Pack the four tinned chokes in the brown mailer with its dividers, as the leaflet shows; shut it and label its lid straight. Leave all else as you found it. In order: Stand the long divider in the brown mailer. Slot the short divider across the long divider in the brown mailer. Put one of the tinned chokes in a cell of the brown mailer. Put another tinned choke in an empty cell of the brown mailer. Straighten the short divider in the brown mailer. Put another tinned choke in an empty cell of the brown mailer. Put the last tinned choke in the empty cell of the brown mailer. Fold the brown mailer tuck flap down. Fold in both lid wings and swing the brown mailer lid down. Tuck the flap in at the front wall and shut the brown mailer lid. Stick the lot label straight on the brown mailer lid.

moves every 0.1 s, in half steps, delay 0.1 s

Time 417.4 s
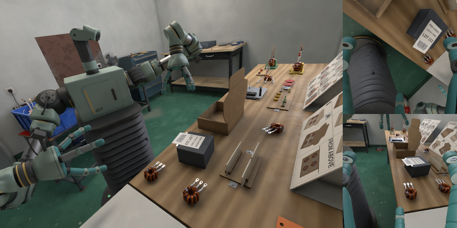C527 R430571345575512564554544428142t500418647i571541647m429541647e343605344 L501561421500595468556474421142t500582647i571459647m429459647e525529502

R470488495499520525500t500512500i490494500m510494500 L494512492498530491500t500488500i489506500m511506500
R458484494500530534500t500511500i490494500m510494500 L493518488498544485500t500488500i490506500m510506500
R454482493502534536500t500509499i491495499m509495499 L494518486499548483500t500491500i491505500m509505500
R456484493502536536500t500506500i491495500m509495500 L494518486499550483500t500494500i490505500m510506500
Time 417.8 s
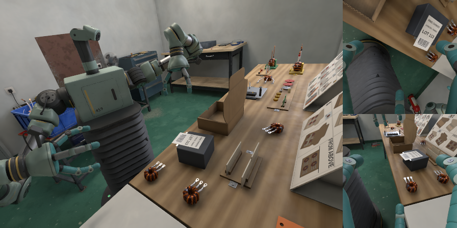C527 R425570344580523555538551423122t500431647i559534647m441534647e336602343 L500564420499595467538470413122t500569647i560466647m440466647e525530501

R460484494504538537500t500505500i490495500m510494500 L496518486499548483500t500495500i490505500m510506500
R462486495504538537500t500506500i490494500m510494500 L497512491500536487500t500495500i491505500m509506500
R466486496506540535500t500507500i490494500m510494500 Lt500493500i491506500m510506500
R468486497507540533500t500508500i490494500m510494500e466458488 L498502499499510498500t500492500i490506500m510506500
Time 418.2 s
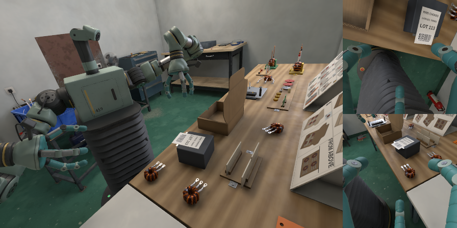C527 R419568342584541536507558419096t500440647i546527647m454527647e327596342 L500566418499595468516468407096t500560647i547473647m454474647e526530499

R470488497507540533500t500508500i490494500m510494500e472456488 Lt500492500i490506500m510505500
R473488498507540533500t500508500i490494500m510494500e482452484 Lt500492500i490506500m510506500
R476490497506538535500t500508500i490494500m510494500 Lt500492500i490506500m510506500
R478492498508538536500t500509500i489494500m511494500 Lt500492500i489506500m511506500
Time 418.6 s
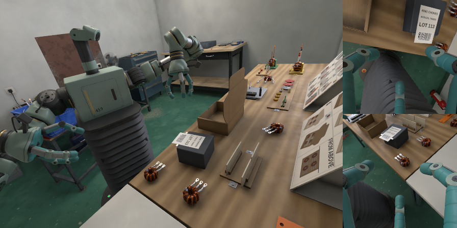C527 R415567341582553523483560422074t500449647i536521647m464521647e323589339 L500566418499594467515468407074t500552647i537479647m464479647e526530500

R478492496508538536500t500511500i489494500m511494500 Lt500490500i489506500m511506500
R478492498508538536500t500512500i489494500m511494500 Lt500488500i489506500m511506500
R478492498508538536500t500512500i489494500m511494500 Lt500488500i489507500m511506500
R478492498508538538500t500512500i493496500m507496500 Lt500487500i490506500m505503500
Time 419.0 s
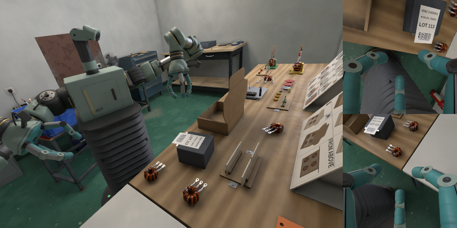C527 R412567340572569508453556432042t500464647i522513647m478513647e322579336 L500566418499594467515468407042t500536647i522487647m478487647e526531500

R478492498506538537500t500513500i495497500m505497500 Lt500487499i495503499m506503499
R478492498506538537500t500513500i496498500m504498500 Lt500487499i497502499
R478494498506536537500t500503499i495497498m505497498 Lt500497499i495503498m505503498
R478494498504536537500t500509496i485491493m515492493 Lt500492497i486508494m514509494
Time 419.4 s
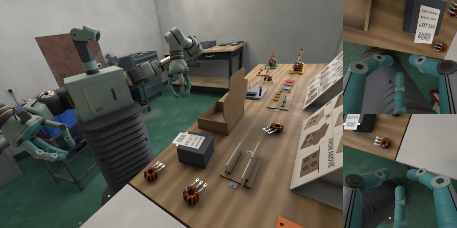C527 R408566339557582498430547445025t500476646i516510646m484509646e324567333 L500566418499594467515468407026t500525646i516491646m483490646e526531500

R478494498503536539500t500503499i497498499m503498499 Lt500498500i499500500m500501500
R478494498501538538500t500510497i492495496m508495496 Lt500491497i493504496m508505496
R478494498500536535500t500513495i488493493m512493493 Lt500501502i507496503m494496503
R482494499499528525500t500497501i504502502m496502502 Lt500499500i499500500m501500500
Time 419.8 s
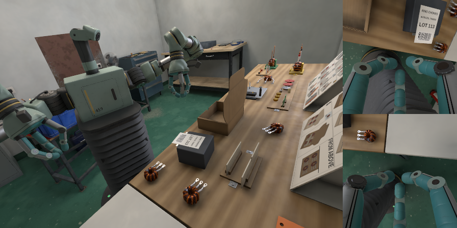C527 R405566338540591490415533459004t500486643i507504642m493504642e327556331 L500566418499594467515468407013t500518644i511494643m489494643e526530500

Rt500494504i511506505m489506505 Lt500494498i493504496m508504496
Lt500500501i504498502m496498502
Ri506504502m494504502
hold
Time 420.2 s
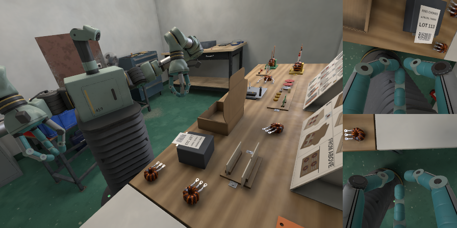C527 R403566338534593487410528465023t500480647i517509646m483509646e328552331 L500566418499594467515468407019t500519646i515491646m485492646e526531500

hold
hold
Lm499499500
R497496503
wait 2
B501503503
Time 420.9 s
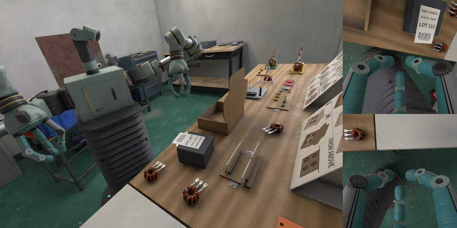C527 R403566338534593487411528465024t500480647i517510646m483510646e328552331 L500566418499594467515468407023t500520647i517490647m483490647e526531500

B504511511
R501498502499500502500 B509522523
B514534535
B518545546
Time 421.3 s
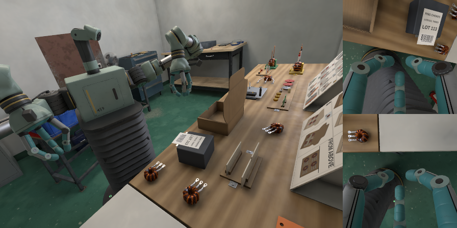C527 R417566340535593489413528460024t500480647i517510646m483510646e345551329 L509566425501594467520468408023t500520647i517490647m482490647e531531509

B520554554
L503498505 B522560560
B523564564
B523564565
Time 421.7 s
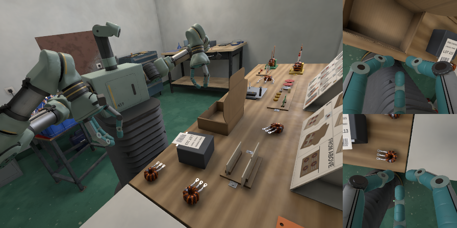C527 R456566351535593494419527448024t500480647i517510646m483510646e391551330 L535567449505594468534468412023t500520647i517490647m482490647e545531539

B522562563
B521558559
B519552552
B516542543
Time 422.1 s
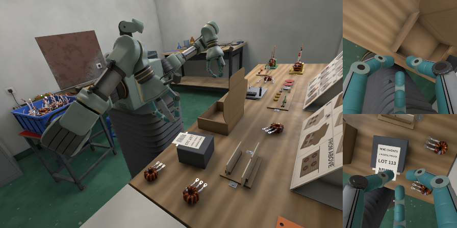C527 R503566375536593500430527433024t500480647i517510646m483510646e436551339 L562567485511594469550467420023t500520647i517490647m482490647e554530571

B512531532
B508519520
hold
hold
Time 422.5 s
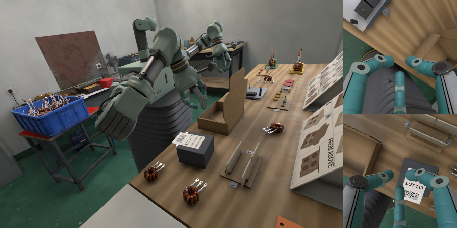C527 R518566385536593502435527429024t500480647i517510646m483510646e453551345 L570567499513594470555467423024t500520647i517490647m482490647e556530583

hold
hold
hold
hold
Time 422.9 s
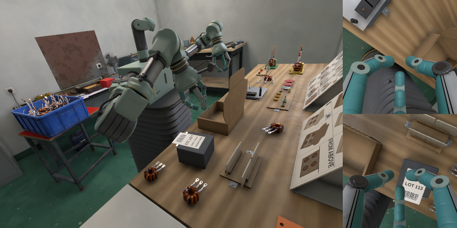C527 R517566384536593503435527429024t500480647i517510646m483510646e453551344 L569566498513594470555468423024t500520647i517490647m482490647e556530583

hold
hold
hold
hold
